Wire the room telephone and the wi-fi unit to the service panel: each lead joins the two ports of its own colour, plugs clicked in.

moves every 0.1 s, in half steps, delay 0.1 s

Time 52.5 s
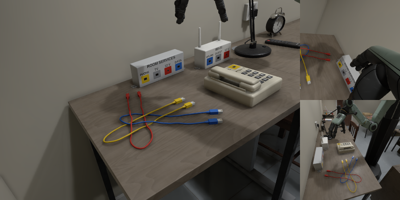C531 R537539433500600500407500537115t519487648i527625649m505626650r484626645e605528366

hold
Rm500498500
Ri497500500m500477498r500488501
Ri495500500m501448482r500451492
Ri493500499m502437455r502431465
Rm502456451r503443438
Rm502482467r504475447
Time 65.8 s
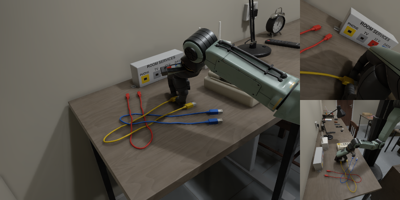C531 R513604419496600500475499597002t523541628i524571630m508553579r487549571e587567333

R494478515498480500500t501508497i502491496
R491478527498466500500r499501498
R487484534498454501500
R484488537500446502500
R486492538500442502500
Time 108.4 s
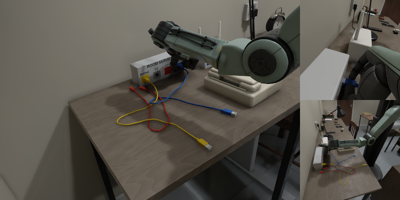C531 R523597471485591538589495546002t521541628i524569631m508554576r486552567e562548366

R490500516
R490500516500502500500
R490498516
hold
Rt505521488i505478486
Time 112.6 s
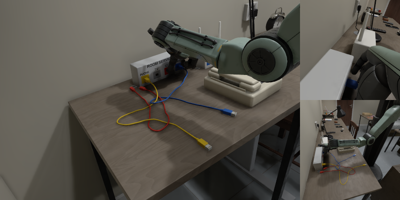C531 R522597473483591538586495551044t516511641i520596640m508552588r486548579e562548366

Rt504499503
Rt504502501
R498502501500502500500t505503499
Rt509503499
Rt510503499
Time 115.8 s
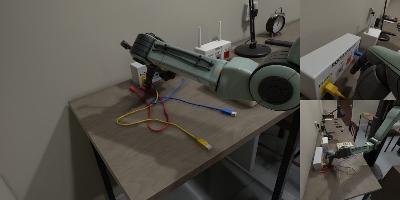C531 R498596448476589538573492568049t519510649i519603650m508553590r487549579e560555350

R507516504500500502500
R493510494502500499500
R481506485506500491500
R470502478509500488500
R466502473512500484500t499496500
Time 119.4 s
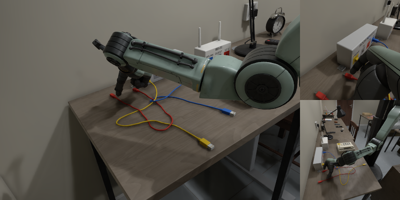C531 R470592432460587529567506574049t520510649i519603650m508553590r487549579e549549348

R495518503498504500500
R500514502
R502508492
R506508483
R510508478
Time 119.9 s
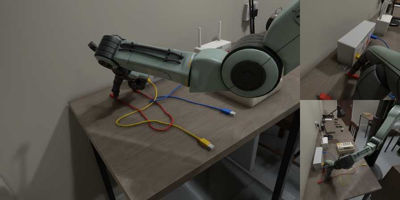C531 R468595433463588530571506570049t520510649i520603650m508553590r487549579e545546350

R512506476
R513506474i499499500
R510504476
R507492479
R510486484500502500500
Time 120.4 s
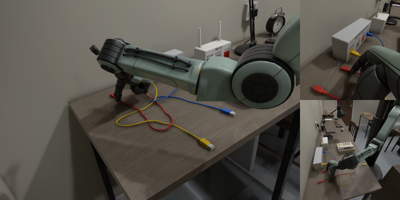C531 R470596427463588530571507570049t520510649i519603650m508553590r487549579e549550346

R522484493502504500500
R536484503506504500500
R548486508509506498500
R549490508511508499500
R542494506509506498500
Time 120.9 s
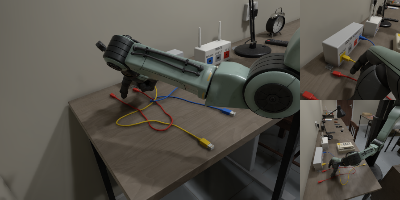C531 R478592426464587534574504568049t520510649i519603650m508553590r487549579e554554343

R530496505506504500500
R516498504
R506500501
hold
hold
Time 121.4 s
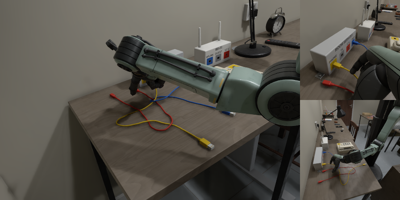C531 R485591427465585540576500565049t520510649i519603650m508553590r487549579e559557341

R486500505
R468502511496498499500
R452502517492494500500
R443502521492494500500
R441502522492494500500
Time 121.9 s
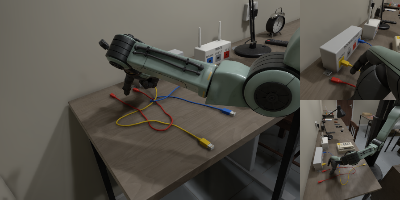C531 R478591430465586536574503567049t520510649i519603650m508553590r487549579e554553344

R445504521491492502500
R463512516
R484520508498498501500
R495520503
R497516503500500500500
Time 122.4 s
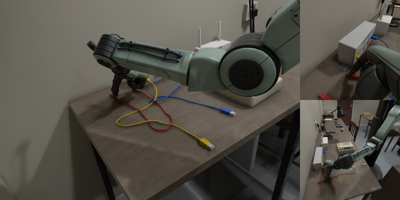C531 R467595434463588530572506570049t520510649i519603650m508553590r487549579e544545350

hold
hold
hold
hold
hold
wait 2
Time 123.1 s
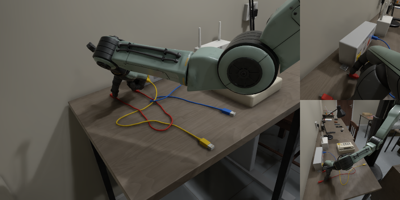C531 R467595435463588531572505570049t520510649i520602650m508553590r487549579e543544351

Ri499501501
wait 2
R505510495i499501500
R508510492i498500500
R511510488
R512508486i498500499
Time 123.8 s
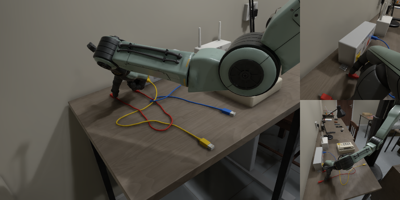C531 R467595434463588531571505570049t520510649i520603651m508553590r487549579e544545350

R509510490i498500499
Ri498500499
R501508496
hold
hold
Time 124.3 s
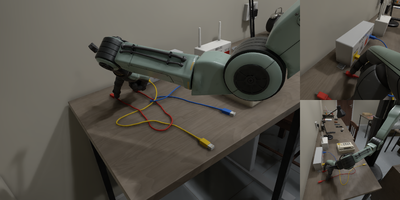C531 R469595432463588531571505570049t520510649i519603650m508553590r487549579e546547349

hold
R502500499t500503497i500494494
R502494499t500507490i501491488
R500484500t502510483i503490484
R502482500t502509484i503492487
R505490503503502497500t502508490i502492493
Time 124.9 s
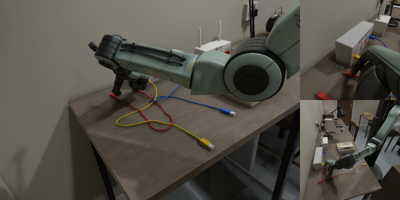C531 R469594432463588530571506570035t521518638i521593637m508553590r487549579e546547349

R509500504506504493500t500509496i501491498
R509504506508506494500t500510499
R509506506508506494500i501495500
R509506504508506494500t500502500i500496500
R511506505508506492500i500497500
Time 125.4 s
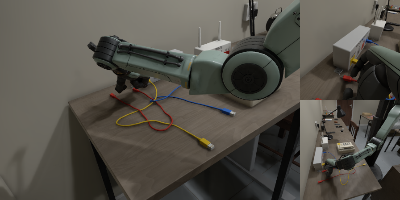C531 R471593434469588536574499567015t522532629i523581630m508553590r487549579e545546349

R511506505508506492500t500501500i500498500
R509504504508506494500t500503500
R509504504508506494500t501502499i501496499m500500499
R509506506508506494500t501500500i500499500m499500500
R509506506508506494500t500501500i500499500
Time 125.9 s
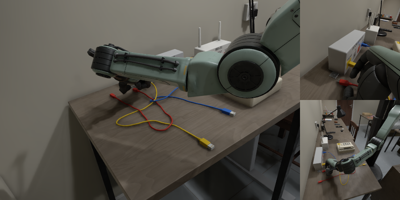C531 R474595435477587544577489562011t522534629i523577630m508553589r487549579e543545349

R509508504508506494500i500502500m500500501
R507514504
R505520505i500501500
R503524505500500498500
R501526502
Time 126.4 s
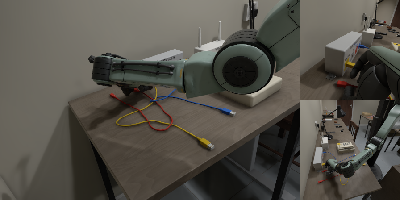C531 R477598437482585549579483559010t522535629i524578630m508552590r487549579e541543349

R500522500500500500500
R500516500
R499508498500498502500
R497506497497496503500
R491506494494494509500
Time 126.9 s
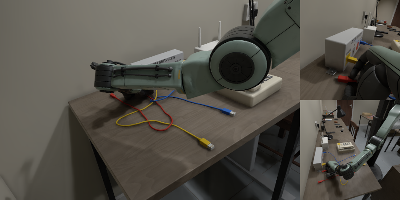C531 R476603437482585549579483559010t523536628i524578630m508552590r487549579e539541350

R488504491491490510500t499498501
R484504490491488512500t499497501
R482504491491488512500
R479504493493486511500t499497501
R479506495496486509500
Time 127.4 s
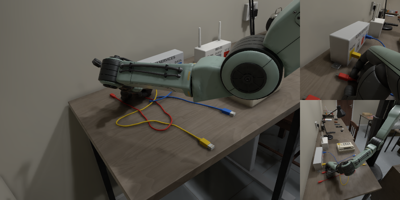C531 R472603435470586540574495567010t522536628i524578630m508552590r487549580e545546348

R482504498498488508500i499500501
R484504500501490504500t499497502
R490504500
hold
hold
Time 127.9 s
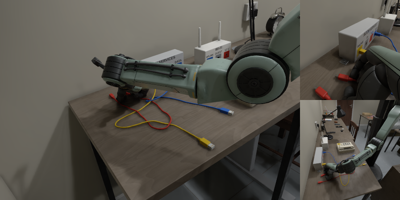C531 R468604434461585536568500574011t522534629i523578631m508552590r487549580e547548348

Rt499499501i500500499
R500504500500498500500t500500501i501498500
R500504502495492495500t500504500i501495500
R499504504490486489500t500504500
R499504504494490490500i500495500
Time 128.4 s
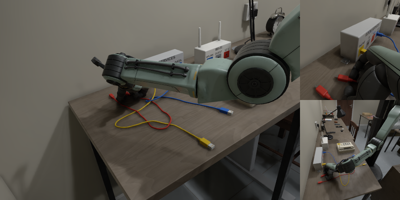C531 R467604434462587532565500576008t523536629i524574631m508552590r487549580e547548348

Rt499503500i500495500
Ri500495500
R502504500500500500500t499502500i500495500
Rt500503500i501495500
Rt500504500i501495500
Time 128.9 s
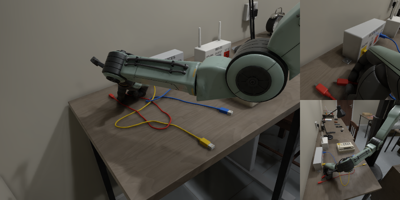C531 R467604434463588529562500578001t523540628i524567631m508552590r487549580e547548349

Rt499499500i500499499
R500502500497496495500t500506497i501494496m500500498r500500499
R500502500496492493500t501512494i502488493m500499496r500500496
Rt501516493i503485491
Rt501514493i503486492m500500496r500500496
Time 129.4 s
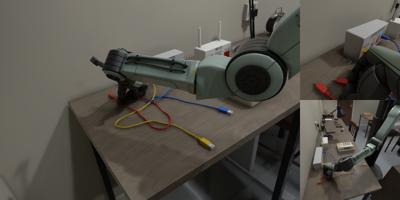C531 R467604434465590526559500581000t523541629i525566631m508552587r487549577e547547349

Rt501516492i503485491m500500496r500500497
Rt502517491i504483489m500500496r500500497
Rt502518491m500500496r500501497
Rm500500496r500501497
R500500500m500500496r500501497
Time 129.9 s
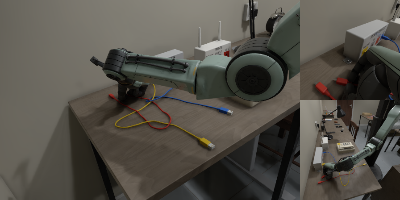C531 R468604434465590526559500581000t523541629i525566631m508552581r487549572e547548349

R500490500r500501497
R500476500i504482488m500501498
R500460500t501513493i503486491m500501498r500501498
R508452500500502500500t501509495i502490494m500501498r500501498
R534450502500510500500t501508496i502491495m500501498r500501499
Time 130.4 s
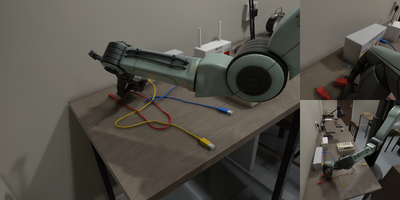C531 R468597434465590526559500580000t523542629i525566632m508553576r487551568e547548349

R563456505502520500500t501509495i502490494m500501499
R585468515502524500500t501511495i503488493
R597480524500524500500t501513494i503487492
R600492529499524498500t501514492i501485490m500500501
R598504535499522498500t502515492i497486491
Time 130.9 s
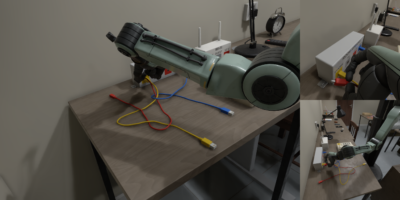C531 R488588438470589533573500568000t522545628i532561629m508554575r487552567e555553348

R597512541499522498500t503514493i496489494
R592518544499524498500t504511495i500489494r500500501
R581528545499524498500t504510495i501490494m500500501
R567534546496522499500t505511495i502489494
R540530537498518500500t505510496i502491495m500500499
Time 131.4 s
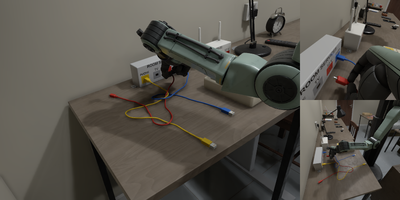C531 R513594450478591536586500551000t519545628i525562630m508554576r487552568e564556352

R519522523498512500500t505509496m500500499r500500499
R506510510t504511495i502490494
Rt504509496i501492495
hold
Ri500492495
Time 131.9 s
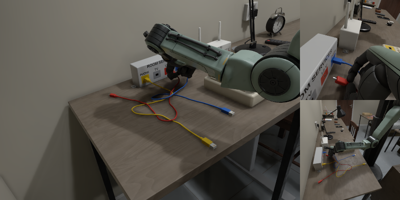C531 R517597454481591536589501545000t520545629i528562631m508554576r487552567e563554356

hold
R500502498500504498500
R499502496500508498500
R498504493500518500500
R498508491500528500500
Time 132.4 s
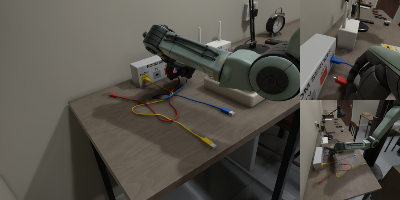C531 R517598454483591537591500541000t520545629i526562631m508554576r487552567e562553356

R497508487499534498500
R498510485497540497500t504511495i501490494
R497512489498538500500t504513494i501488493
R496516491498532500500t504515492i502487491
R498516493498524500500t505517491i503485490
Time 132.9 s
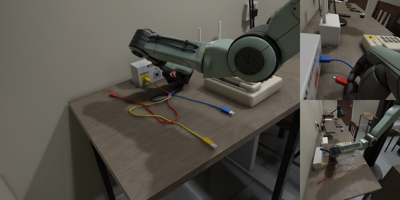C531 R517601451497592540600500508000t519545629i526562631m508554576r487552567e553545363

R500512498498516500500i503484489
R500510500500508500500t504513493i502488492
R500504500500504500500t504509496i501492495m500500499
Ri502491495
Rt504511495i502490494
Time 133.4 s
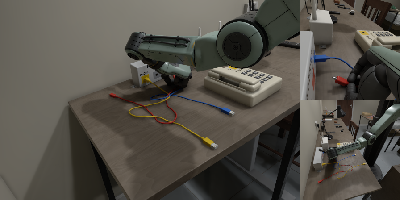C531 R517603450502592540600499497000t519545629i525562631m508554575r487552567e548538367

Rt504510495i501491494m500500501
Rr500500501
R500502500t503503497i500499497m500499505r500498504
R500504500t503494500i499511499m500497507r500497508
Rt503491500i498516500m500500509r500499506
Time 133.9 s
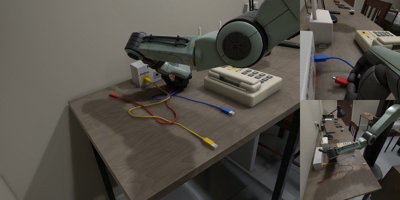C531 R517604450502592540600499497000t520544628i526563630m508553578r487550570e548538367

Rt501490501i497514501m500500508r500499507
Rt501492501i499507501m500501507r500499506
Rt500494501i499503501
hold
Ri500501500
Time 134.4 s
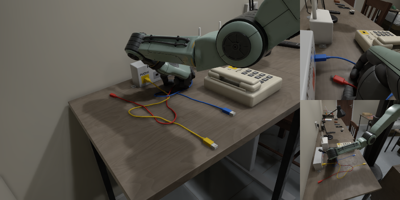C531 R517604450502592540600499497013t523533629i523578631m508553589r487548580e548538367

R499500504t499500500i500499499
R499498514504498501500t500504499i501496498m500500497r500501497
R498498524508498502500t500506498i501494498m500499496r500500496
R497502528510498500500t501506498i501495498m500500496
R498504524508498500500t500499501i500503501m500500503r500500503
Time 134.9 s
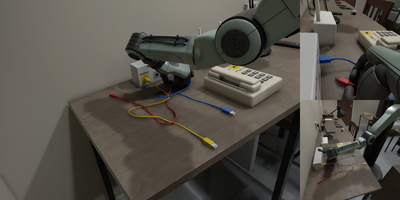C531 R517603454501590543600500498007t523537627i524574629m508552586r487548577e547537368

R499502514i499505502m500500503
Ri499504502m500500503
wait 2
Rt499502500i500497500
Rt500504500i501495500
hold
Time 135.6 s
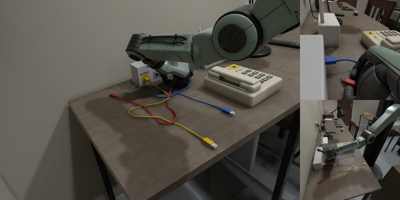C531 R516604457500589545600500499010t523536628i523577630m508552589r487549580e546535370

Rt500503500i501495500
Ri500495500
Ri500495500
Rt499497500i500499500
Rt500502499i501496498m500500499r500500499
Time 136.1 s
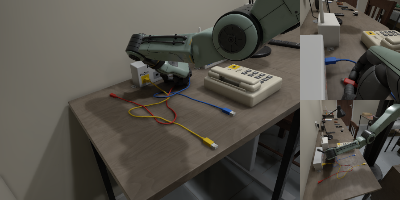C531 R516604457500589545600500499002t523539628i524569631m508552589r487549580e546535370

Rt500506498i501493497m500500496r500500496
Rt501509497i502491496
Rm500500496r500500496
Rt500505499i501495498m500500496r500500497
Rt500504499i500496498m500500496r500500497
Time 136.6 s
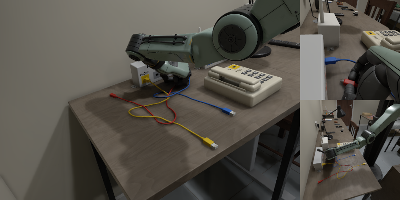C531 R516604457500589545600500499001t523540628i525567630m508552585r487549576e546535370

Rm500500496r500500497
Rm500500496r500501497
R500500500t500506498i501494497r500501497
R500494500500494500500t501508497i502492496m500501498r500501497
R500486502498486500500m500501498
